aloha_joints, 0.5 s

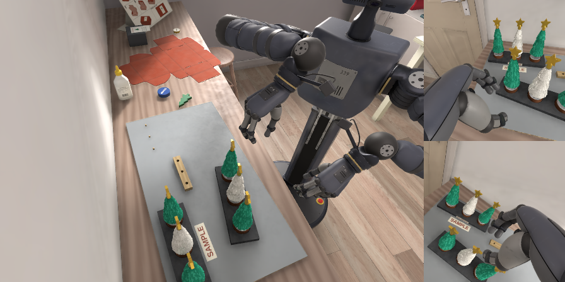R joints 112 15 -84 89 72 -103 97, 568 -18 397, 6 9 -99, 89 -45 2, 30, tips 15 25 124, 24 69 125, 6 69 125, -10 40 66, -22 39 59. L joints 66 59 -62 129 55 -63 85, 502 123 240, 7 -53 -85, -100 -8 -3, 43, tips 15 -18 124, 24 -75 125, 6 -76 125, -9 -40 66, -22 -39 59. Torso joints 765. Base. Camera 986 184 883, -49 -43 -75, -67 74 1
[1.149, 1.028, -1.087, 2.243, 0.955, -1.108, 1.487, 0.45, 0.015, -0.018, 0.124, 0.024, -0.075, 0.125, 0.006, -0.076, 0.125, -0.009, -0.040, 0.066, -0.022, -0.039, 0.059, 1.952, 0.263, -1.462, 1.549, 1.256, -1.794, 1.691, 0.31, 0.015, 0.025, 0.124, 0.024, 0.069, 0.125, 0.006, 0.069, 0.125, -0.010, 0.040, 0.066, -0.022, 0.039, 0.059, 0.765, 0.000, 0.000, 0.000]

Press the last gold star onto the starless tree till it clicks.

done
